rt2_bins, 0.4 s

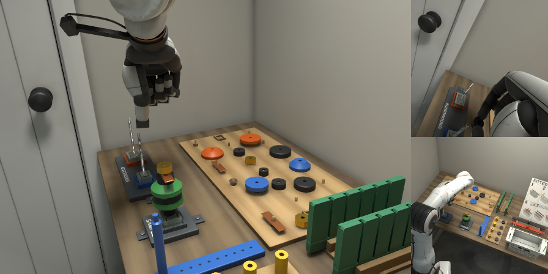R 527 -60 998, -4 5 -100, 64 77 1, 5, tips 25 48 154, 26 85 156, 9 64 89, -14 61 80, -31 60 72. Camera 155 -610 1228, 65 66 -38, 69 -72 -5

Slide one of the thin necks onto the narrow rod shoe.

0 124 132 119 125 129 128 255 128 128 128 128 128 128 128 128 128 128 128 128 128 128 128
